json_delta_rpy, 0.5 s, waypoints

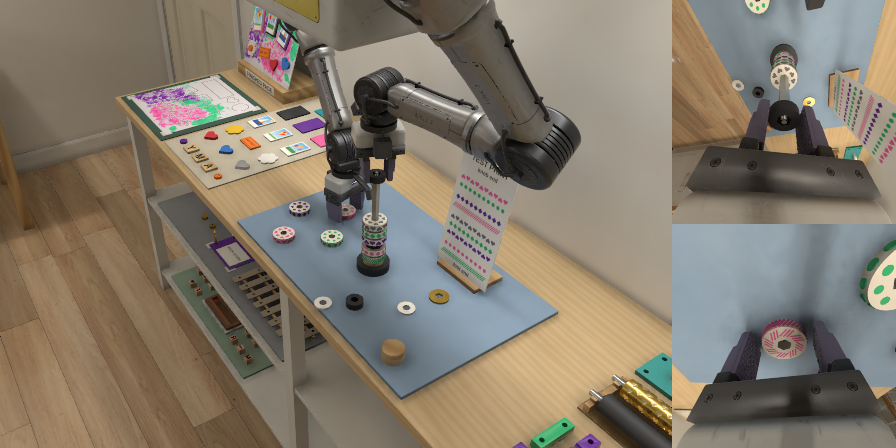R -168 -199 826, 0 0 -100, 97 22 0, 66. L -106 -2 1048, 0 0 -100, -91 41 0, 35. Camera 592 902 1737, -45 -68 -58, -83 55 0

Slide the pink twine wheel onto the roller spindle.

{"right": {"position": {"x": 0.1, "y": 0.0, "z": -3.0}, "rotation": {"roll": 0.0, "pitch": 0.1, "yaw": 0.0}, "grip": 0.51}, "left": {"position": {"x": 0.6, "y": 1.8, "z": -31.5}, "rotation": {"roll": -14.2, "pitch": 6.0, "yaw": -0.8}, "grip": 0.34}}
